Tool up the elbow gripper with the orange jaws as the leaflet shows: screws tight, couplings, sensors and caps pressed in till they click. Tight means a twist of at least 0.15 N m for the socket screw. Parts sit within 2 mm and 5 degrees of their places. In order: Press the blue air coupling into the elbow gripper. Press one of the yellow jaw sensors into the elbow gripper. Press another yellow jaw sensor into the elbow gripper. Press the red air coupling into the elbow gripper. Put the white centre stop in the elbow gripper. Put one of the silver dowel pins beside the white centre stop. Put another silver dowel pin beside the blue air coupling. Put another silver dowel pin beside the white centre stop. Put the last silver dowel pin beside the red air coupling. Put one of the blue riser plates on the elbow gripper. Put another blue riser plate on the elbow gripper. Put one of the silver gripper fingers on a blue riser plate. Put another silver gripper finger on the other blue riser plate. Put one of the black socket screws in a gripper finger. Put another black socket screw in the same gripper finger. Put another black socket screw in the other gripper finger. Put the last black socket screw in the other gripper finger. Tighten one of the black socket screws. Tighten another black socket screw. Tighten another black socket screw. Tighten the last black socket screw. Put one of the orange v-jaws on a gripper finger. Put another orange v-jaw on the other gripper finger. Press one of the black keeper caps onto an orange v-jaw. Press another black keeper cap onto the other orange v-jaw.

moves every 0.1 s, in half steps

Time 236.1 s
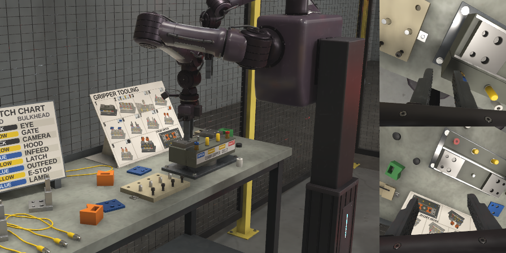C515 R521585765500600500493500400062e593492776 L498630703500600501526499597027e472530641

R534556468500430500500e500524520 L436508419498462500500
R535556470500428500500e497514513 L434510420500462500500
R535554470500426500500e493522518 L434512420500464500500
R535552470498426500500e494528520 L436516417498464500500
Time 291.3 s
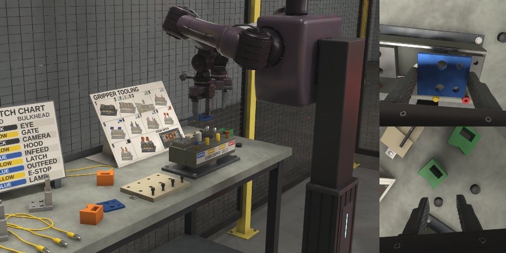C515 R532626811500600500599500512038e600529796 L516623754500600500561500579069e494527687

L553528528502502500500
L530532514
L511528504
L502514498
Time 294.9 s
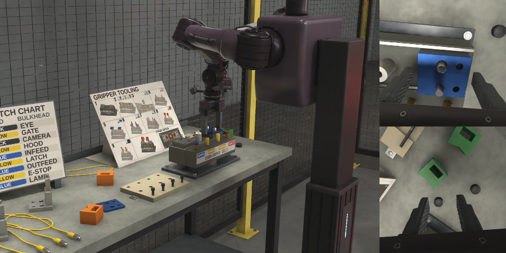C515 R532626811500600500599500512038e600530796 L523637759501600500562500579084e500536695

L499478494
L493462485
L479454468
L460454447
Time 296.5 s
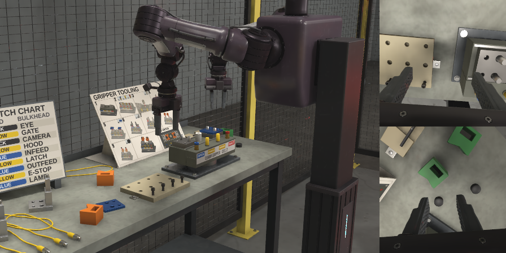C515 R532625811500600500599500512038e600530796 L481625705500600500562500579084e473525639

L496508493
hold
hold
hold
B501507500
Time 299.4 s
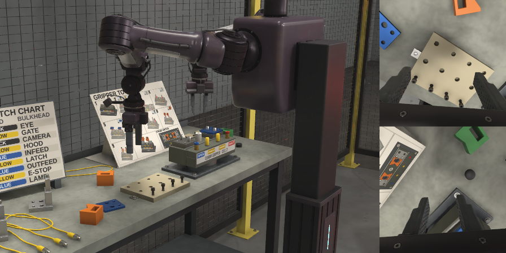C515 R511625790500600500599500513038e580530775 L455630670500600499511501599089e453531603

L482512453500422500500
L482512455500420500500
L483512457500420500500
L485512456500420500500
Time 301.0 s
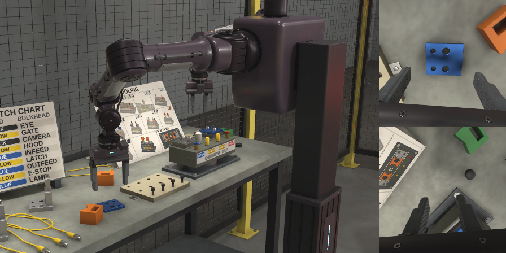C515 R511625790500600500599500513038e580530775 L440650636501600500417500445089e462543576

L501526494500488500500
L502514498500496502500
hold
hold
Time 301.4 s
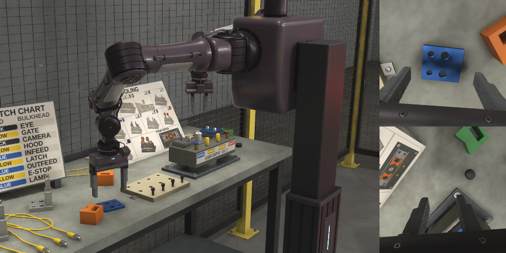C515 R511625790500600500599500513038e580530775 L440654635500600500420500440089e462544576

hold
hold
L502514502500502500500
L504530501500504500500
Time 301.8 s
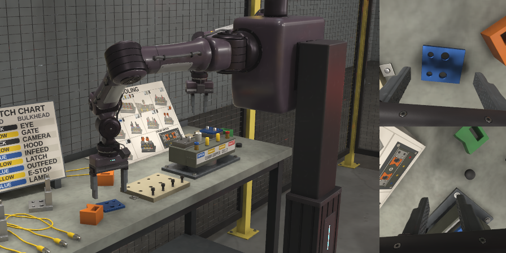C515 R511625790500600500599500513038e580530775 L440656635500600500419500441089e462545577

L504538501500504500500
L502538502
L504532499500502500500
L504522499
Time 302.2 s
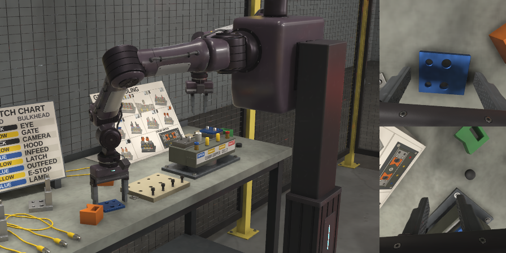C515 R511625790500600500599500513038e580530775 L440664635501600500418500442089e460547581

L502510500
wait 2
L502498500500500500460
L502498500500500500460
L502498500500500502460
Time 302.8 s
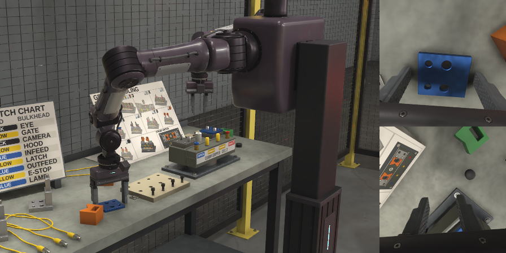C515 R511625790500600500599500513038e580530775 L440665635500600500418500442089e460548581

hold
L504498497500500500500
L502498498500500500460
L502500500500500500490
L502500500500500500490
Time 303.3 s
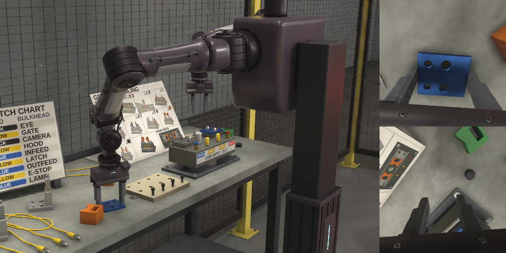C515 R511625790500600500599500513038e580530775 L440665635500600500418500442069e460548581

L502498500500500500490
hold
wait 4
L504480501500504500500
L508460507500510500500
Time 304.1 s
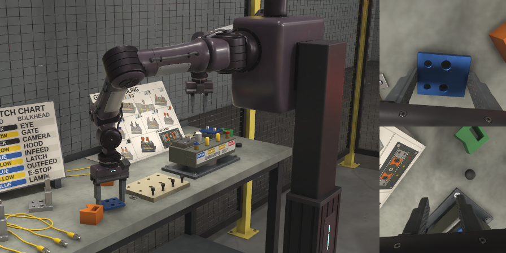C515 R511625790500600500599500513038e580530775 L440662636500600500417500444069e460547580

L517446523500522500500e496478503
L527438541500536500500
L536440556500548500500
L542448565500556500500
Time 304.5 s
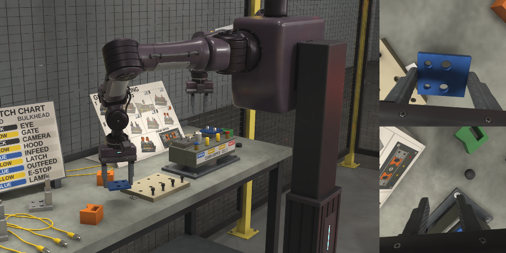C515 R511625790500600500599500513038e580530775 L446650645500600500404500472069e459543581

L547458568500560500500
L545464568500564500500
L545468566500566498500e477478568
L545470566500566500500
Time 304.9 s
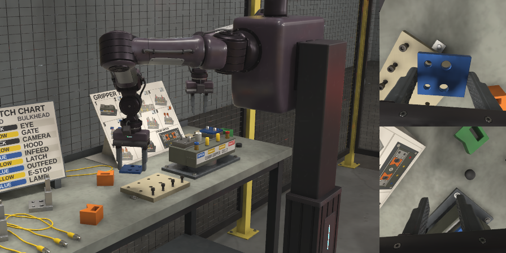C515 R511625790500600500599500513038e580529775 L456642661500600500402500521069e455539593

L544472564500568500500
L544476562500568500500
L542476565500570500500
L542478563500570500500e496480577
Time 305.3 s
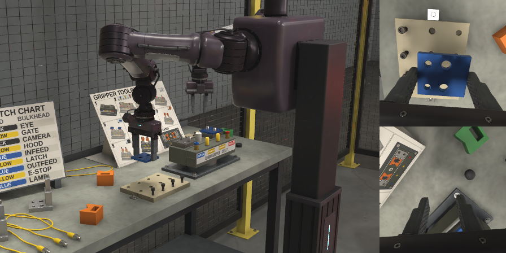C515 R511626790500600500599500513038e580529775 L465637675500600499427501569069e452536608

L542478563502570500500e502478577
L542478563502570500500
L542480563500568500500
L544480564500568500500
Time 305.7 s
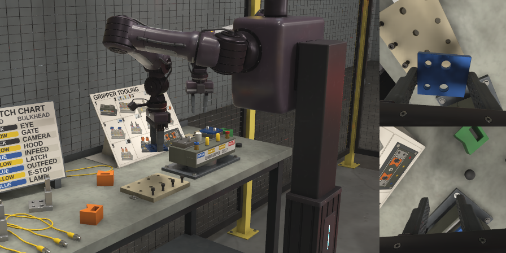C515 R511625790500600500599500513038e580530775 L474633690500600499473501596069e453532625

L545480566502568500500
L545480566502566500500e524480577
L545480568500564500500e531478581
L548482572502562500500e538484582
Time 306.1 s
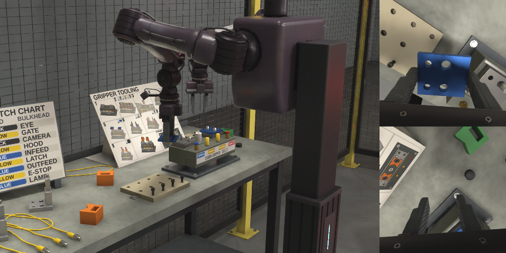C515 R511626790500600500599500513038e580530775 L484629705500600499524501597069e459527642

L548484572502558500500
L545486568502552502500
L541492561502540502500
L535498552500530500500
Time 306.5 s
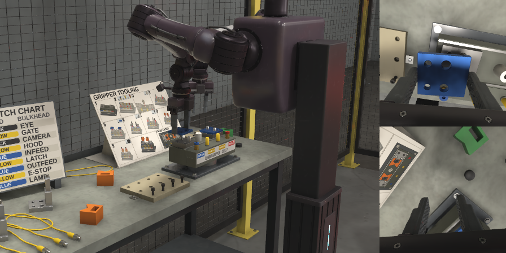C515 R512626790500600500599500513038e580529775 L494627721500600500556500583069e467525657

L524506536500518500500
L515510521502508500500
L508508509
hold
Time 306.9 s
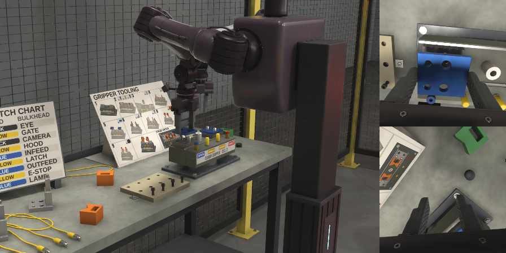C515 R511626790500600500599500513038e580529775 L497629725500600500562500579069e472527663

L499498496500500500500
hold
hold
hold
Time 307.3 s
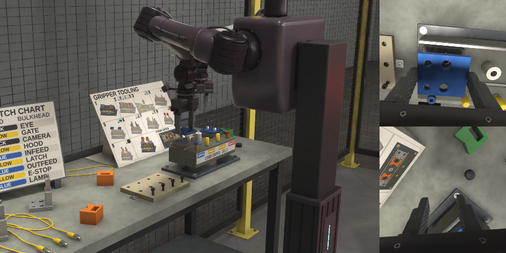C515 R511626790500600500599500513038e580529775 L497629725500600500562500579069e472527663

L501502496
L503506493500502500500
L503508493
L501508496
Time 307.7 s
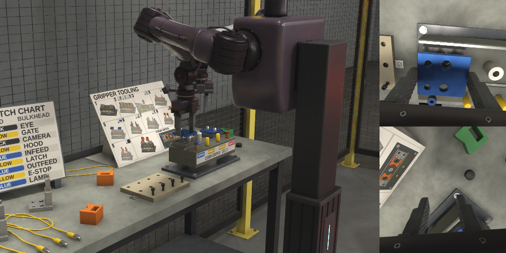C515 R511626790500600500599500513038e580529775 L497630725500600500562500578069e472527663

L502508498
L502508498
L499508496
L499508496
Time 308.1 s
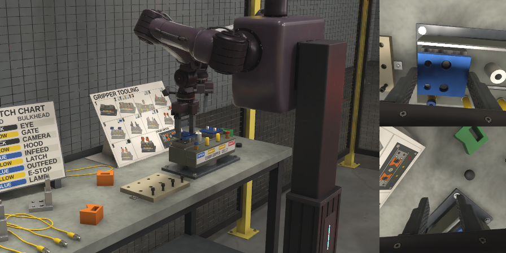C515 R511626790500600500599500513038e580529775 L497633725500600500562500578069e472529664

L501508496
L501508496
L502508498
L502508498
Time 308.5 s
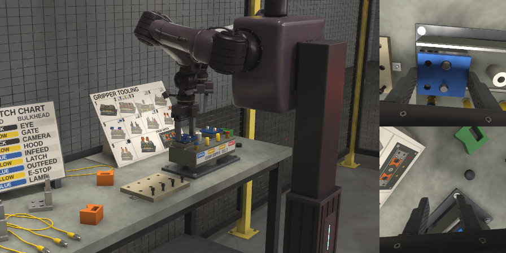C515 R511626790500600500599500513038e580529775 L497635725500600500562500578069e472530664

L499508496
L499506496
L500506498
L502506498
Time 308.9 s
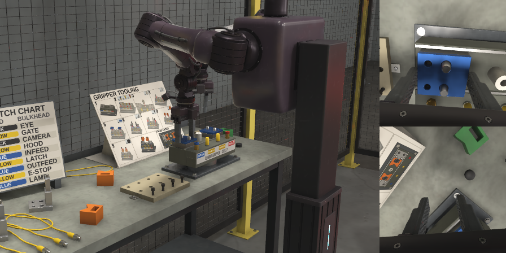C515 R511625790500600500599500513038e580529775 L497637725500600500562500578069e472531665

L501504496
L501504496
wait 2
L500498498500500500500
hold
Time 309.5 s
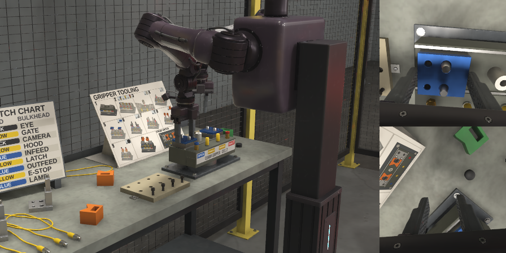C515 R511626790500600500599500513038e580530775 L497637725500600500562500578069e472532665

hold
hold
L501498496500500500515
hold
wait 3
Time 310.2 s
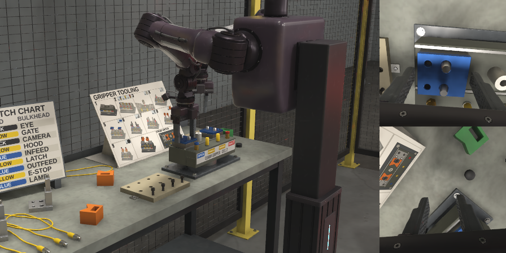C515 R511626790500600500599500513038e580529775 L497637725500600500562500578084e472531665

hold
L499494496500500500483
L499480494
L493466485500498500500
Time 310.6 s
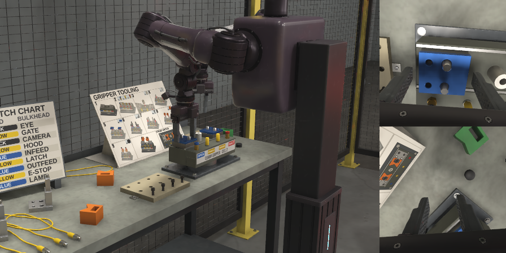C515 R511626790500600500599500513038e580529775 L497636725500600500562500578084e472530664

L477458468500494502500
L460458447500490502500
L442466426498488502500
L431474412497486505500
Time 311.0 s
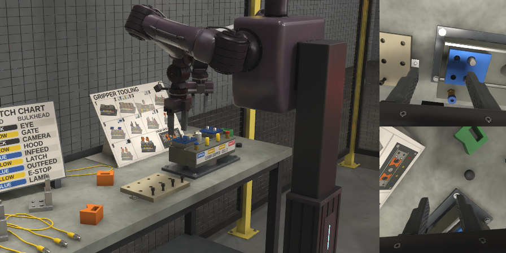C515 R511626790500600500599500513038e580529775 L488627715499600500557501582067e464524652

L428482409497484505500e465480420
L428488409497482505500e471482418
L428492409497480505500e477486417
L428494409497478507500
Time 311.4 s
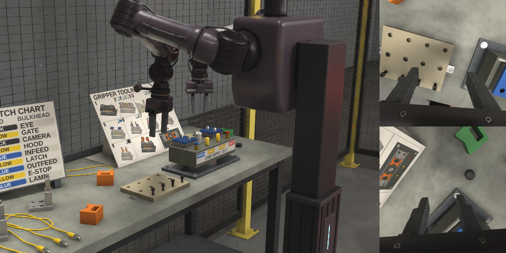C515 R511626790500600500599500513038e580530775 L472624695495600497545504589067e457520633

L428494409498476509500
L425496407498476509500
L425498407497476507500
L428500409498476509500e500504422
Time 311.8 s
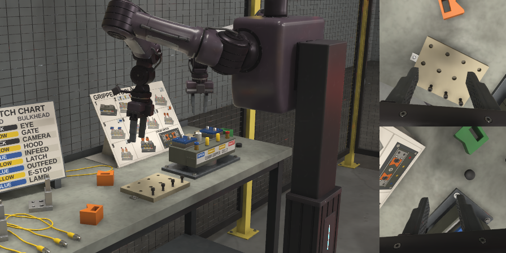C515 R511625790500600500599500513038e580530775 L455623675490599495527508596067e455521613

L428500411500476508500e505506427
L429500413500474508500e509506427
L428502411498474511500
L428502411498476511500
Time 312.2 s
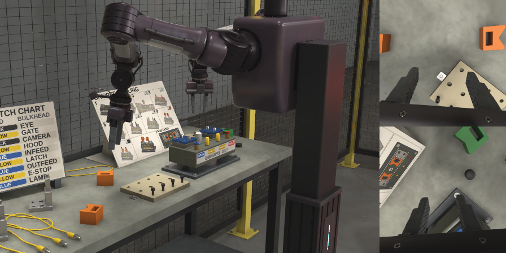C515 R511626790500600500599500513038e580530775 L441624658486599493510509599067e457523595

L428500411500476510500e515538427
L428502411502476510500e517536437
L430504408500476510500e521532443
L428502411500476510500e519534453
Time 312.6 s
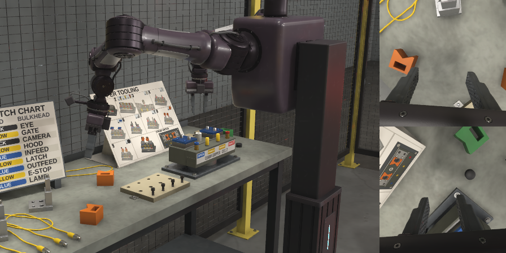C515 R511625790500600500599500513038e580530775 L422624636480597490489508599067e462530579

L428504411500476510500
L429506413502478510500
L431506412502478510500
L428506411502480510500
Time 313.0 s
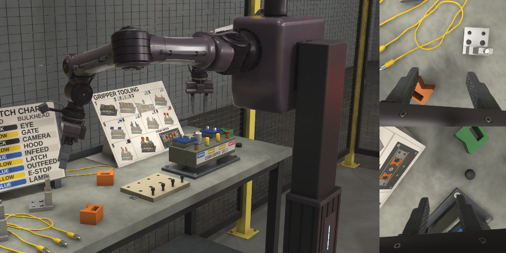C515 R511625790500600500599500513038e580529775 L405626616476596487471506595067e466536570

L428508411502482510500e506518489
L429510413502484510500e501516496
L434512418502486508500e495514503
L442514428502488508500
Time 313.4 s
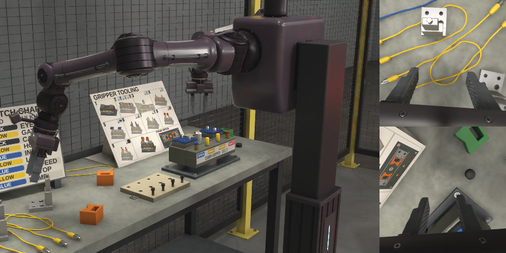C515 R511625789500600500599500513038e580529775 L389629596472595485458502591067e468539568

L453518442501490506500
L465516458501494504500
L478518474
L491516486
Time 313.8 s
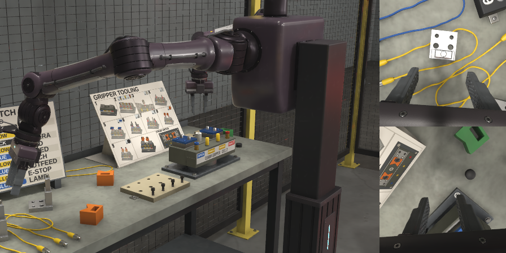C515 R511625790500600500599500513038e580529775 L380634586471594484454500589067e466541571

hold
L502498500
L502496502500498502500
hold
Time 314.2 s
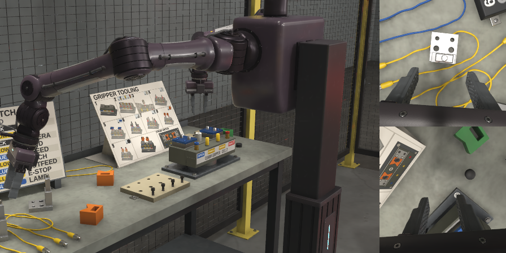C515 R511625789500600500599500513038e580529775 L380635585470594484453500588067e465541571

hold
hold
hold
L507496503
hold
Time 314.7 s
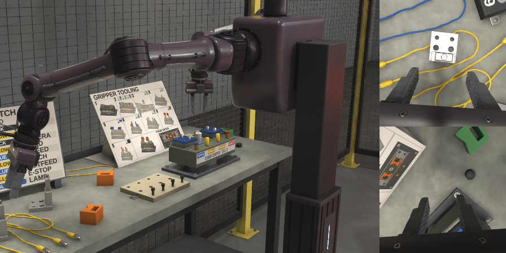C515 R511625790500600500599500513038e580529775 L380635585470594484453500588067e466541571

hold
hold
L497516496
L491536494500502500500
L486554491498504500500
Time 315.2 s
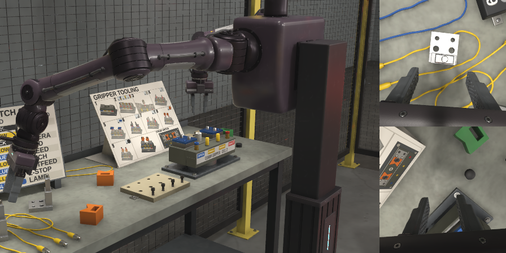C515 R511625790500600500599500513038e580529775 L379638585470594484453500588067e464542573

L481566490
L481564490500502500500
L486554491
L491538494
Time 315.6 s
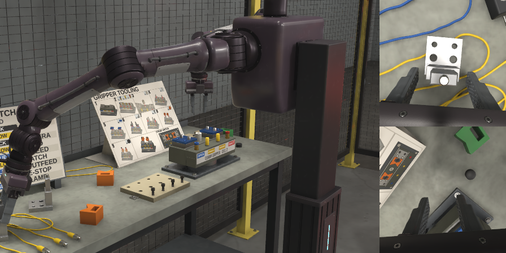C515 R511625790500600500599500513038e580529775 L374652583470594484455501589067e459549582

L495524497
L500510498
L504500499
hold
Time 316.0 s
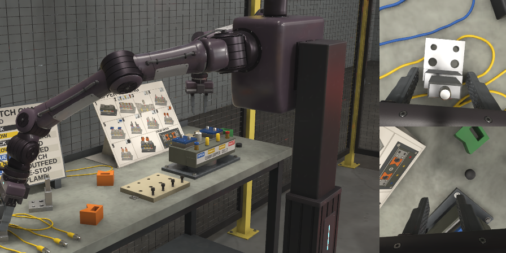C515 R511625790500600500599500513038e580529775 L373657582470594484455501589067e458552585

L504496501500500500460
L504496501500500500460
L502498502500500500460
hold
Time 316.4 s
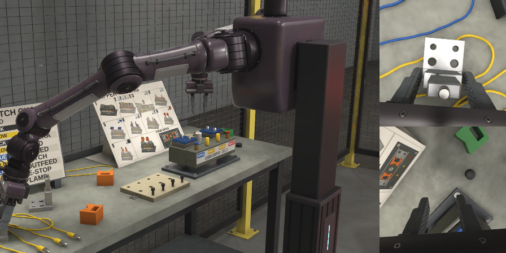C515 R511625790500600500599500513038e580529775 L373657582470594484455501589052e458552586

L504496499500500502460
L504496499500500502460
L504496499500500500490
L504496501500502500490
